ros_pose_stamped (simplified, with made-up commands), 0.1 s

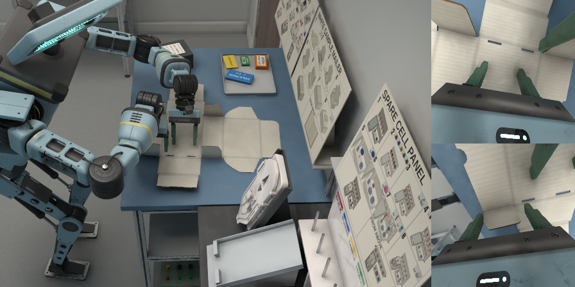R 450 -101 46, -1 1 -100, 100 1 -1, 87. L 557 -38 18, 1 -51 -86, -100 -1 0, 64. Base. Camera 680 -1309 1318, -1 70 -72, 100 4 3
right_pose: {position: {x: 0.4496, y: -0.1005, z: 0.0456}, orientation: {x: -0.702, y: -0.712, z: 0.001, w: 0.007}}
right_gripper: {position: 0.0874}
left_pose: {position: {x: 0.5567, y: -0.0376, z: 0.0181}, orientation: {x: 0.686, y: -0.677, z: 0.192, w: 0.186}}
left_gripper: {position: 0.0637}
base: {forward: 0.0000, left: 0.0000, turn_left: 0.000}

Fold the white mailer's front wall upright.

right_pose: {position: {x: 0.4685, y: -0.1013, z: 0.0622}, orientation: {x: -0.703, y: -0.711, z: -0.002, w: 0.005}}
right_gripper: {position: 0.0865}
left_pose: {position: {x: 0.5566, y: -0.0379, z: 0.0063}, orientation: {x: 0.689, y: -0.676, z: 0.189, w: 0.181}}
left_gripper: {position: 0.0636}
